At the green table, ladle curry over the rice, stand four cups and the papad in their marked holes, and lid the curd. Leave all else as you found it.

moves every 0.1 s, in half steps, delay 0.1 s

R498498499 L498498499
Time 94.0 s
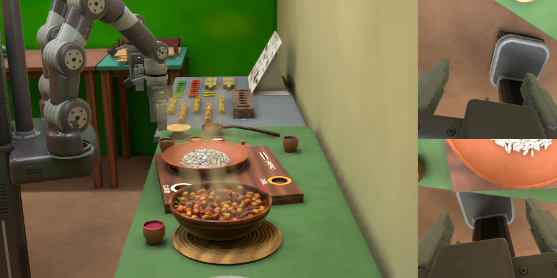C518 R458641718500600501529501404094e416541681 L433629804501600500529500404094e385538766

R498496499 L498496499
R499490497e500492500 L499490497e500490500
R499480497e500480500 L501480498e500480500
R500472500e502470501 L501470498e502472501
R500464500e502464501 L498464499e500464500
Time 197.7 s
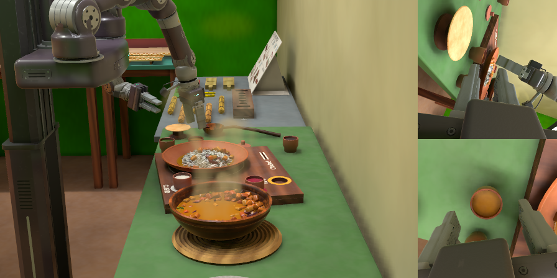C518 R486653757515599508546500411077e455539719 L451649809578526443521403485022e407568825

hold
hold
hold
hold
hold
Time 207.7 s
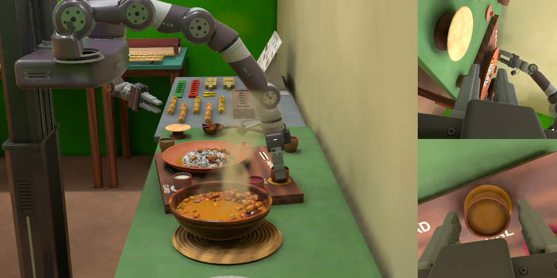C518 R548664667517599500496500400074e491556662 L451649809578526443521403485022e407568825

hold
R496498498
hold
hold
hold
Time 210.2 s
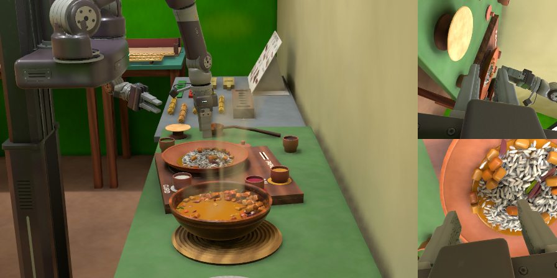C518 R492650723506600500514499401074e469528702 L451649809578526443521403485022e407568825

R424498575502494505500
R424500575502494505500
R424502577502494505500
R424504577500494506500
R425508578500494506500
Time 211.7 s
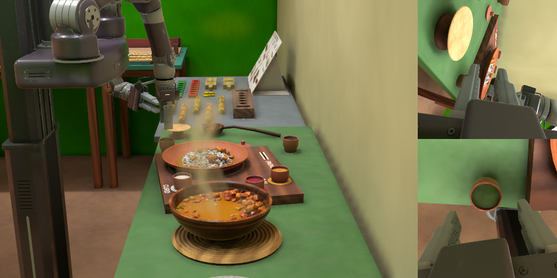C518 R461652755500600500522500402074e446534723 L451649809578526443521403485022e407568825

hold
hold
hold
hold
hold
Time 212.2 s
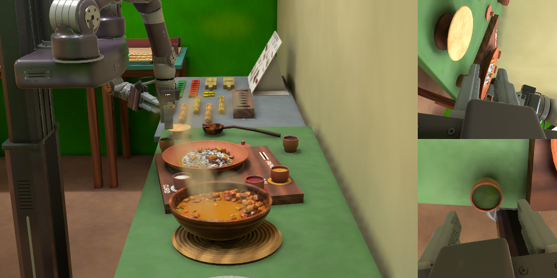C518 R461652755500600500522500402074e446534723 L451649809578526443521403485022e407568825

hold
R499502497
R499526497
R496550498
R496564498
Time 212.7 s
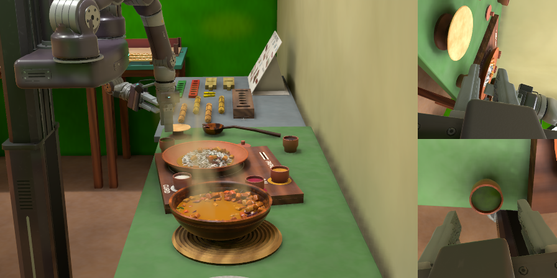C518 R461656755500600500522500402074e446536723 L451649809578526443521403485022e407568825

R496562500
R496542498
R497522497
R499508497
hold
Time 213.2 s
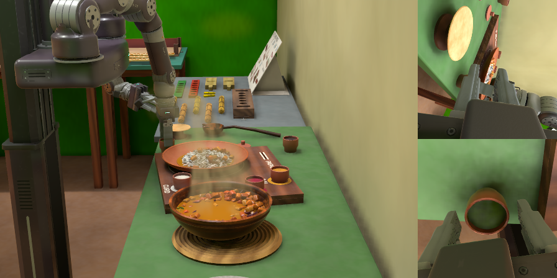C518 R460668755500600500522500402074e446548724 L451649809578526443521403485022e407567825

hold
R501498498500500500472
hold
hold
hold
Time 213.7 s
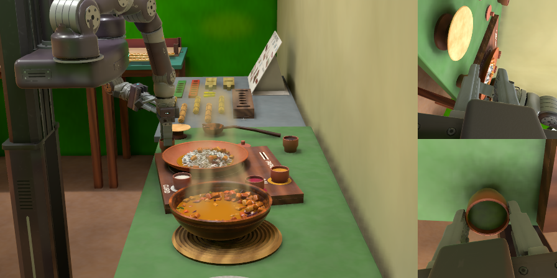C518 R460668755500600500522500402052e446549724 L451649809578526443521403485022e407568825

hold
hold
R498460499
R499422497
R501400498500506500500
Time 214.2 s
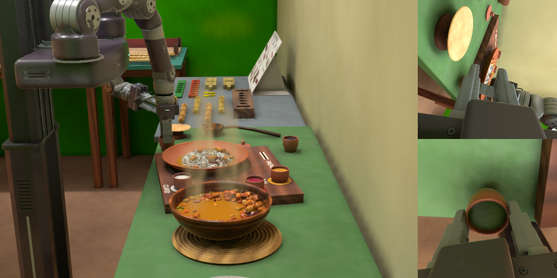C518 R460663755500600501522501402052e446546724 L451649809578526443521403485022e407568825

R503402488498512499500
R510426465498516499500
R521456437500518500500
R530480415499520502500
R535492404497518501500e544472466 Le499502502
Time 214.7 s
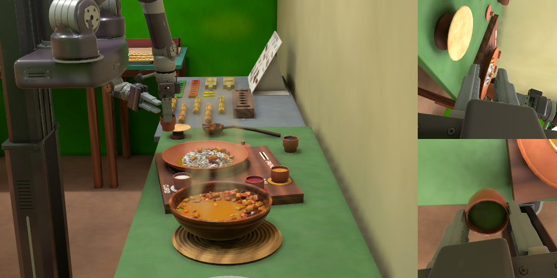C518 R463644746500600501510501400052e447525719 L451649809578526443521403485022e407568825

R538498397498518499500
R538500397500518500500
R536500396500518500500
R535500398498518499500
R537498398498518499500
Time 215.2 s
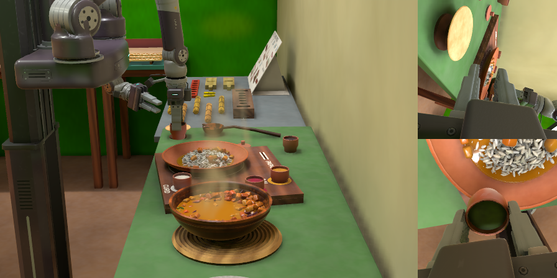C518 R473644720500600501493501400052e460519707 L451649809578526443521403485022e407568825

R537498398500518500500
R537498398500518500500
R535500398498518499500
R536498396498518499500
R535498398500518500500
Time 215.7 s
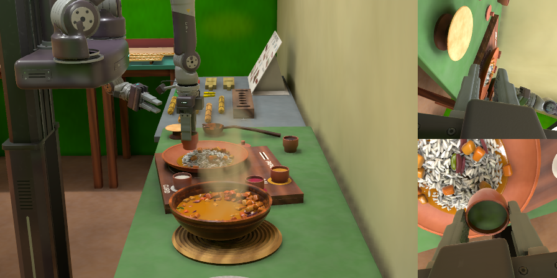C518 R483644694500600500477500403052e472518690 L451649809578526443521403485022e407568825

R536498400500518500500
R539498399500518500500
R541498398500518500500
R539498397500518500500
R539504399500518500500
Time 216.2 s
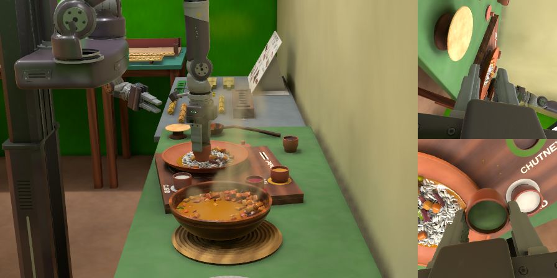C518 R493644667500600500462500408052e481518667 L451649809578526443521403485022e407568825

R539512399500518500500
R538520401500518500500
R532526410500518500500
R520518441
R508506475
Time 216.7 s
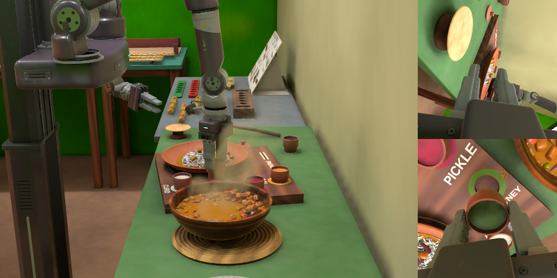C518 R502649643499600501447500415052e484523646 L451649809578526443521403485022e407568825

hold
hold
hold
R496524505500502500500
R495548513
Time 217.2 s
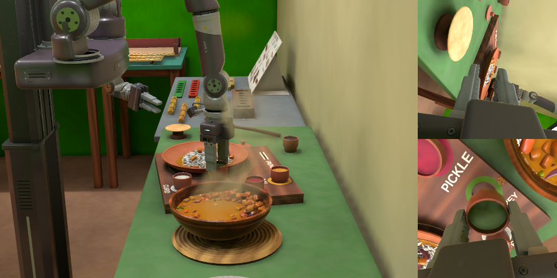C518 R503650642500600500447500415052e485524644 L451649809578526443521403485022e407568825

R495550513
R498536506
R497530501
R498526499
R499518497
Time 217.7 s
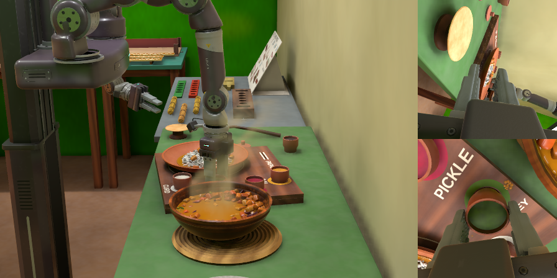C518 R502662645500600500446500416052e487535646 L451649809578526443521403485022e407568825

R499512497498500499522
hold
R498502499500500500500
hold
hold
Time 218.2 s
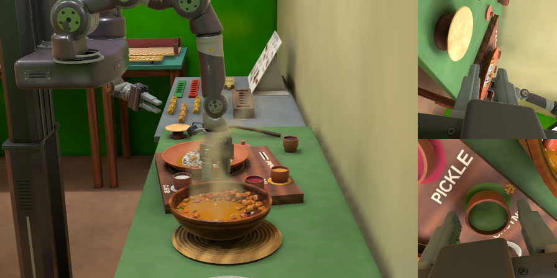C518 R502664645500600499447499415074e488538646 L451649809578526443521403485022e407568825

hold
hold
hold
hold
R497498497
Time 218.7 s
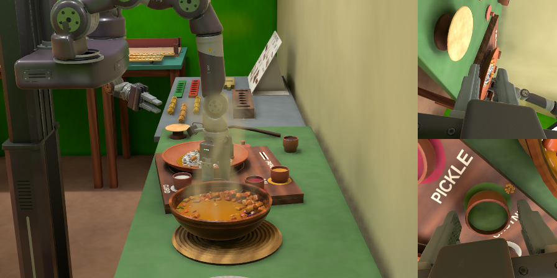C518 R502664645500600499447499416074e488538646 L451649809578526443521403485022e407568825

hold
hold
R498500499
hold
hold
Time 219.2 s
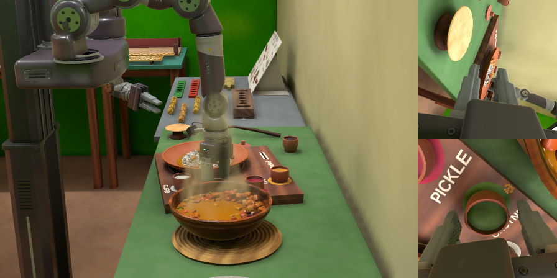C518 R502664645500600499447500416074e488538646 L451649809578526443521403485022e407568825

L512524498
L522550498501500498500
L529562497
L529560499
L529558497
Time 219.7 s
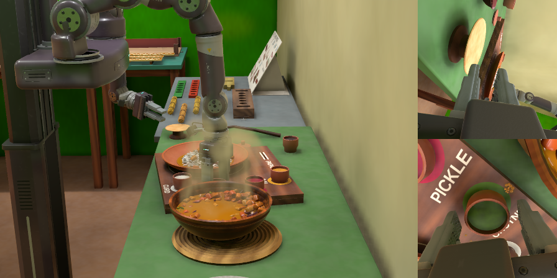C518 R502664645500600499447499415074e488538646 L456659809578525443520403485022e410577823

L528550496
L523534490
L520514487
L522502483
L519498484
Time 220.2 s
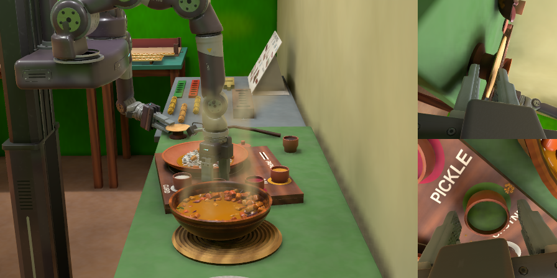C518 R502664645500600499447500416074e488538646 L463669807578525443520403485022e416590817

L511488489
L505476493
L502472496
L500472496
L500482496
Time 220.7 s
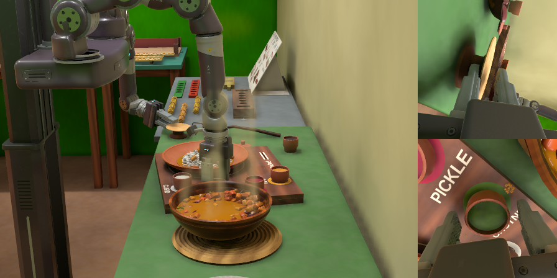C518 R502664645500600499447499415074e488538646 L466665805579525444521403485022e418584820

L499492497
hold
L498496499500500500487
hold
hold
